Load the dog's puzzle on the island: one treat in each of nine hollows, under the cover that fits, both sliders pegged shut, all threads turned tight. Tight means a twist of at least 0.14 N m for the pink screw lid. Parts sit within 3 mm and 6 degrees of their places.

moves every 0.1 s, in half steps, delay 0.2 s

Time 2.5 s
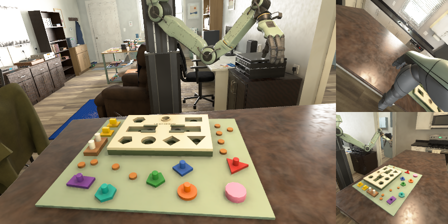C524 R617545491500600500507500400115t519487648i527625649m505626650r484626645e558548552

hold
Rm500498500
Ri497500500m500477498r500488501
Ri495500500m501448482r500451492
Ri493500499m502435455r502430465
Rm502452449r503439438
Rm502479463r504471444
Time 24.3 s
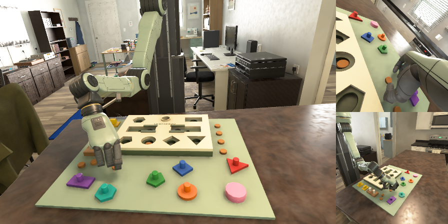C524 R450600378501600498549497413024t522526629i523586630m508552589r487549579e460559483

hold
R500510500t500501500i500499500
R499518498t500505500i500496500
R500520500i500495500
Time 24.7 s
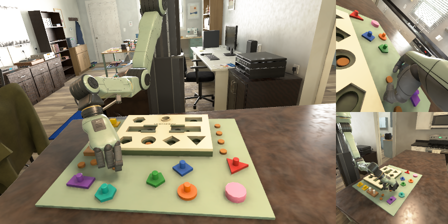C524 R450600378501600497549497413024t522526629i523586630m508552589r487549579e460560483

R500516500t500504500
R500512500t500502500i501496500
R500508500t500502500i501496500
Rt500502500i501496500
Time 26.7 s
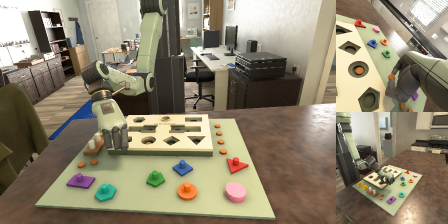C524 R458591393501600496541496409008t522536628i524574630m508552582r487550573e466568495

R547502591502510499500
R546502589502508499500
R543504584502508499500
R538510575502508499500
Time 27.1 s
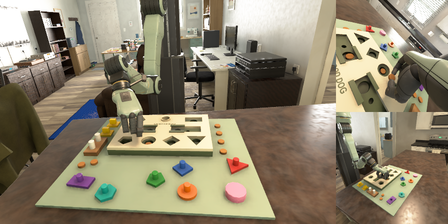C524 R466590411501600496535496406008t522537628i524574630m508553582r487550573e472575509

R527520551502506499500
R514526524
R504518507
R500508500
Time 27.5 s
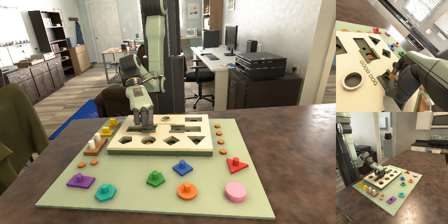C524 R474594425501600496530496405007t522537628i524573630m508553582r487550573e479580526

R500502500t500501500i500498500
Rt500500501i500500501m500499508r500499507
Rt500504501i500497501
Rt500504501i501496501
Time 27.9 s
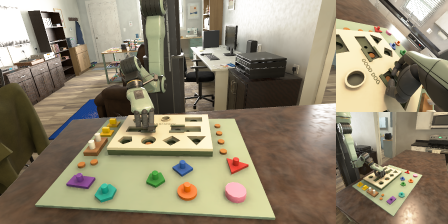C524 R474595425501600496530496405005t522538628i524571630m508553583r487549574e479580527

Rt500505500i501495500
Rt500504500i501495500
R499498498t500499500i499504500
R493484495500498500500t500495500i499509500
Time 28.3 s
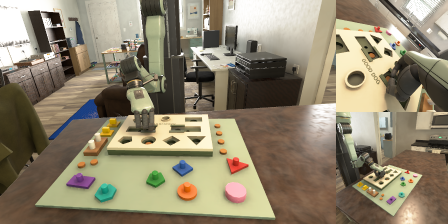C524 R474595425501600497530496405000t523542629i525567631m508552590r487549580e479580527

R480472486500496500500t500491501i498513500
R457478465500492500500t500489502i499512500
R435490450500490500500t500489502i498511500
R425496441500490500500t500491499i499508499
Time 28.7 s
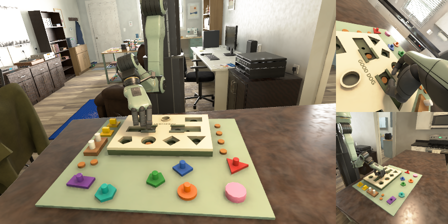C524 R471591422501600496533496406008t523537629i524576631m508552590r487549580e477579523

R422500439500488500500
R422500439500488500500i500502500
R422498439500488500500
R422498439498488501500
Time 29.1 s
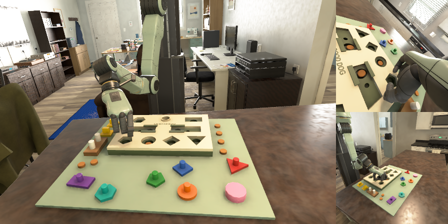C524 R452590408502600497542497409024t522526629i522586630m508552590r487549580e465572504

R422500439498490501500
R425500441499490503500
R428502442499490503500
R436512449498490501500
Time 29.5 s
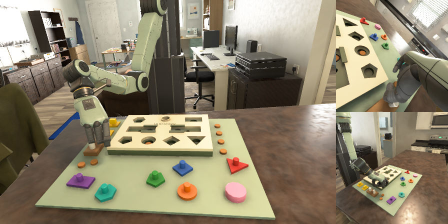C524 R434590394502600498550497413024t522526628i522586631m508552590r487549580e453562490

R443526456498490501500
R458536466498492501500
R478542481498494501500
R492536493
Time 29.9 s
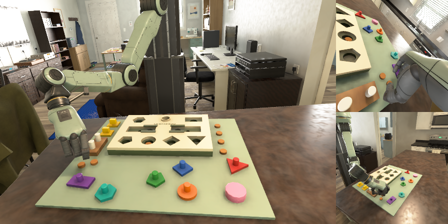C524 R422595384503600498557497418024t522526628i522586631m508552590r487549580e444550480

R499518498
hold
hold
hold
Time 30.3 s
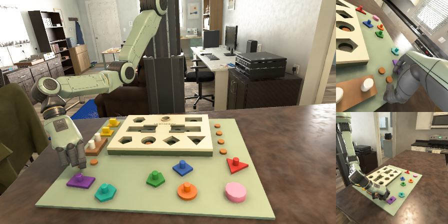C524 R421600383502600498558497418024t522526628i522586631m508552590r487549580e443549479

R500508500t500503500i500496500
R500516500t500505500i501495500
R500518500i501495500
R500516500i501495500
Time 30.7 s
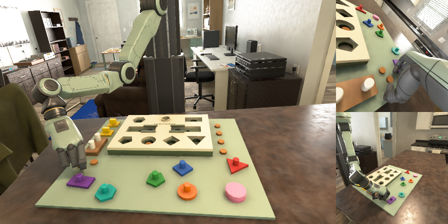C524 R421602383502600497558497418020t523528629i523583631m508552590r487549580e443550479

R500512500t500502500i500495500
R500508500i500495500
Rt499503500i500495500
Rt500504500i501495500
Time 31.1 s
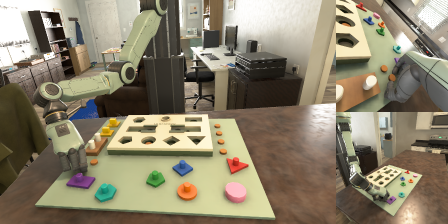C524 R421604383502600497558497418014t523531628i523578630m508552590r487549580e443550479

Rt500504500i501495500
Rt500504500i501495500
R501504502t500501499i500499499m500500499
Rt500501499i500499499m500500497r500500497
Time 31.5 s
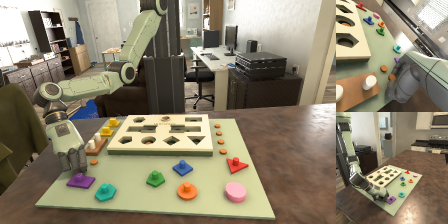C524 R421604383502600497558497418010t522534629i524574631m508552590r487549580e443549479

Rt500503499i500497499m500499496r500500496
Rm500500496
R503500501m500500496r500500497
R502482503500502500500r500501497
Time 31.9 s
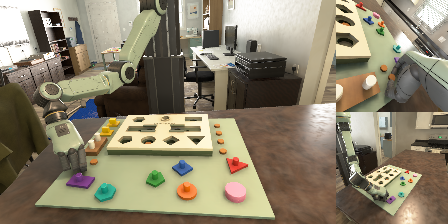C524 R421604383502600497558497418008t522535628i524573630m508552586r487549576e443550479

R504460507500504500500m500501497
R511446519500508500500
R522446536500510500500
R530454545500510500500
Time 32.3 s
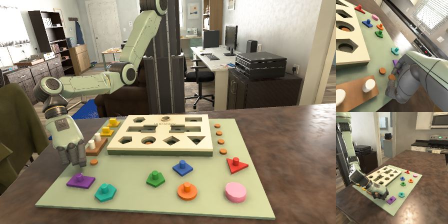C524 R421598384502600497556496417008t522536629i524573631m508553582r487550573e444551480

R536468555502510499500
R541482564502510499500
R547492575502512499500
R553496585502514499500
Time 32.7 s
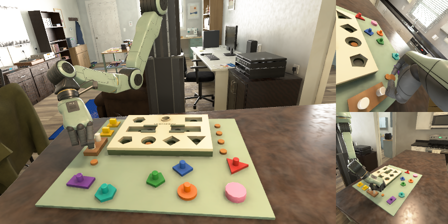C524 R428590395501600496549496413008t522536629i524573631m508553582r487550573e450560489

R556500590502514499500
R557502589502514499500
R556502588502514499500
R556502588502514499500
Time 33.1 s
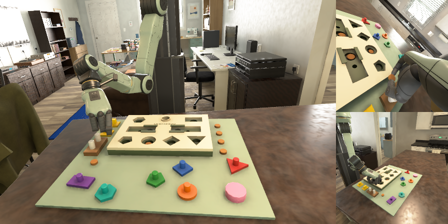C524 R441589416501600496538496407008t522536629i524573631m508553582r487550573e463574509

R555502589502514499500
R555502589502514499500
R552510583503512498500
R548520576503512498500
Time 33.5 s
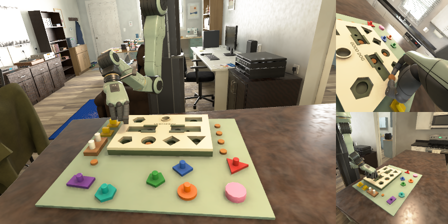C524 R453589435500600496527496404008t522536629i524573631m508553582r487550573e475580528

R534530552502510499500
R516534523
R503526505502502499500
hold
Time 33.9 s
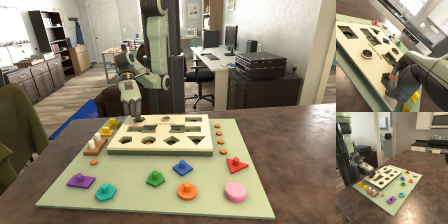C524 R461593447501600496520496402008t522536629i524573631m508553582r487550573e483581542

R500502500
hold
hold
hold
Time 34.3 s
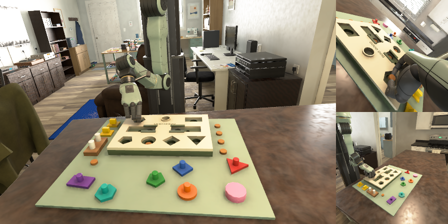C524 R461596447501600497520497402008t522536629i524573631m508553582r487550573e484581544

R501500497
R500500496
hold
hold
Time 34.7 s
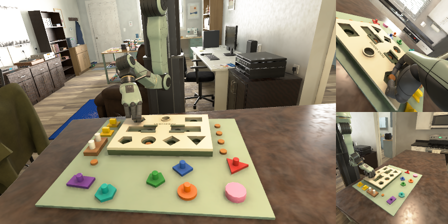C524 R461596447501600497520497402008t522536629i524573631m508553582r487550573e484581544

hold
Rt500501500i500499499
Rt499500500i500499500
R500500500500502500500t500499500i500501500
hold
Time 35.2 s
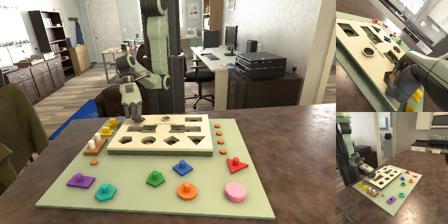C524 R461596447501600497520497402008t522536629i524573631m508553582r487550573e484581544

Rt501498500i500501500
R499498498500502500500t500498500i500502500
R494486490t500494502i499506500
R489474476500504500500t500492500i499510499m500500504r500499503
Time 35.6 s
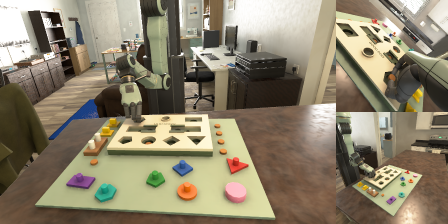C524 R461596447501600497518497402011t522534629i524575631m508553582r487550573e484581544

R474480450501512502500t500492499i499510499m500499506r500499505
R463492427501516502500t500496499m500500506r500499505
R457498416498518501500t500499500m500500504
R455500413498520501500r500500502
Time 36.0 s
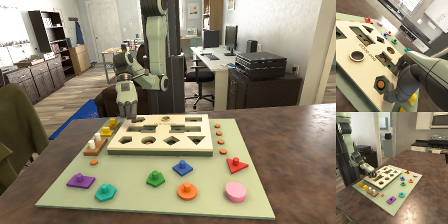C524 R455592436500600498511498401024t522525629i523585630m508552587r487549578e479581533

R456498414498522501500
R456498414498522501500
R455500413498520501500
R457500412498520501500
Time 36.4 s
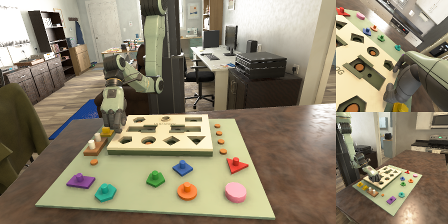C524 R445592417500600498495498400025t522526629i523586630m508553589r487549579e472578517

R455500413498520501500
R455502413498520501500
R458512418497520502500m500500501
R463524427497520502500
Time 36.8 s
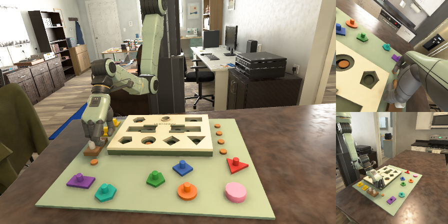C524 R437592400500600498482498402025t522526629i523586630m508553589r487549579e468573506

R475536452498516501500
R488540479498510501500
R497528495
R500508500497502502500
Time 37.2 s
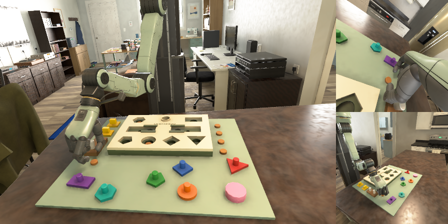C524 R430599387500600498469498405025t522526629i523586630m508553590r487549579e465568495

hold
hold
R498510501t500502500i500499501
R498516501t500505500i500495501
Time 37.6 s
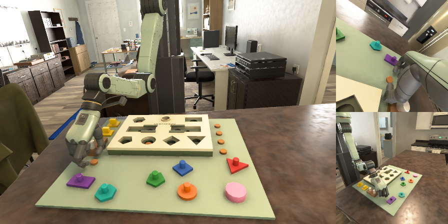C524 R430600387499600497468497405025t522526629i523586630m508553590r487549579e465568495

R498518501t500505500i500495500
R498518501t500504500i501495500
R500514500i501494500
R500508500t500502500
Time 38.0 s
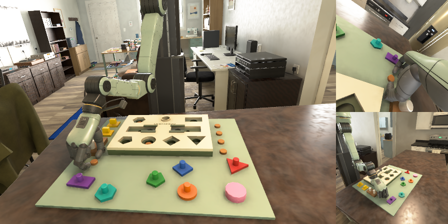C524 R430604387499600497468497405018t522530629i523581631m508553590r487549579e465569496

Ri500495500
Rt500504500i500495500
Rt500504500i500495500
Rt500505500i501495500
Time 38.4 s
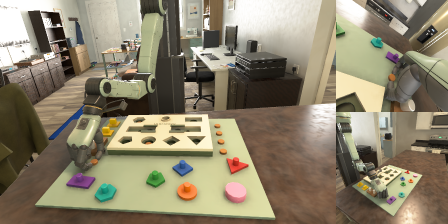C524 R430604387499600496468496405013t522531629i524575631m508553590r487549579e465569497

Rt500505500i501495500
Rt500502499i500498499m500500499
Ri500498498m500500496r500500497
Rr500500496
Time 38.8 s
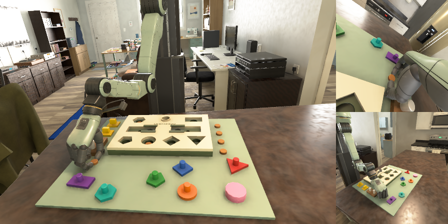C524 R429604387499600496468496405010t522534629i524573631m508553590r487549579e465569497

R500502500t501503499i501496499m500500496
R503482501m500500496r500500497
R507460505
R525442520i500497499m500500497r499501497
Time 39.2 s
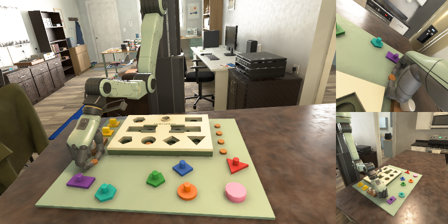C524 R430603387499600497468497405008t523535629i524572631m508553585r487549575e465569496

R546440541
R564458556
R573482564
R574498566
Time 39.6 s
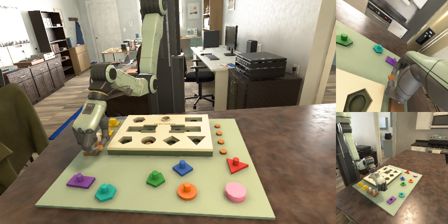C524 R437592393499600496468496405007t523536628i524572631m508553582r486550573e467570499

R567508558
R546520541
R523528521
R508520507
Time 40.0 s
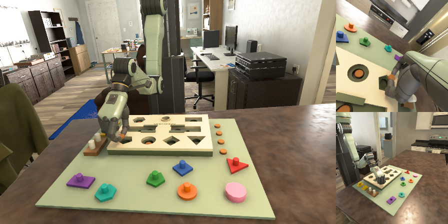C524 R452592406498600496468495405007t523536628i524572631m508553582r486550572e475576511

hold
R500500500502500499500
R500500500
hold
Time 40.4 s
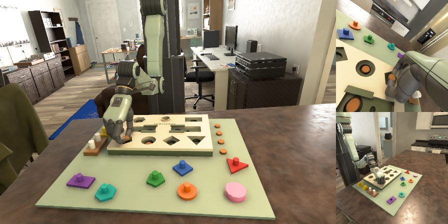C524 R453595408499600497468496405007t523536628i524572631m508553582r486550572e477577515

R499500498
R497500499
hold
hold
Rt499500500
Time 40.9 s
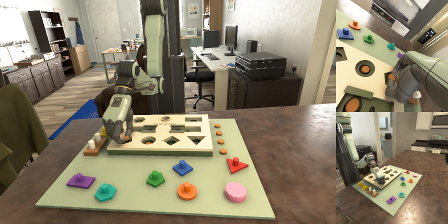C524 R453595408499600497468497405007t523536628i524572631m508553582r486550572e476577514

hold
hold
Rt500501500i500499500
Rt501500500i500501500
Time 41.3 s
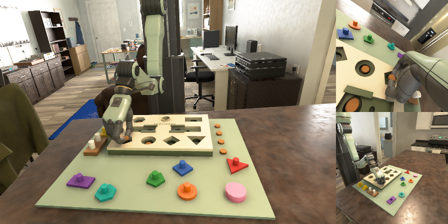C524 R453595408499600497468497405008t522536629i524572631m508553582r486550572e476577514

R500500500500502500500
Rt501499499i500501499
Rt500498500i500501500
R502496499t500496501i500503500
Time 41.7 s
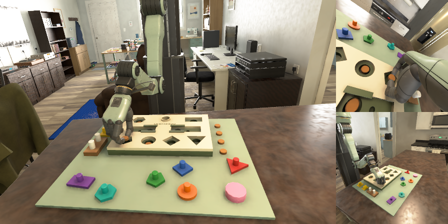C524 R453595408499600497467497406009t523535629i524574631m508553582r486550572e476577514

R510480497502502503500t500492501i499509500m500500502r500499502
R525464495502502508500t499491500i498512499m500500505r500499505
R559468490504504511500t499493500m500500506r500499505
R590482484507508512500t499498499i499505500m500500505r500500504
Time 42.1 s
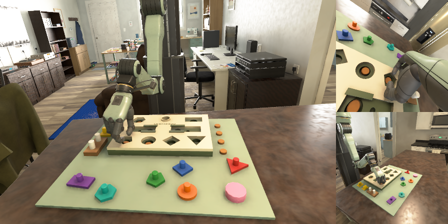C524 R455591407496600498466497406021t523527629i523582631m508552584r486549574e477577512

R606492479508510514500t500501499r500500503
R608498480506510515500m500500502
R608500480506510515500t500501500
R608502480508510514500
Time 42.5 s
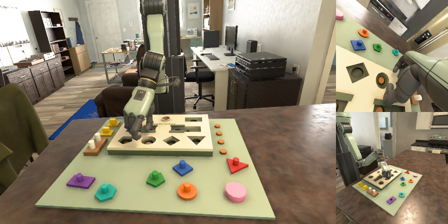C524 R474589404487599503461497408025t522526629i522587631m508552589r486548579e483575507

R608500480508508514500
R608500480508508514500
R608502480508510514500
R607500478505510513500
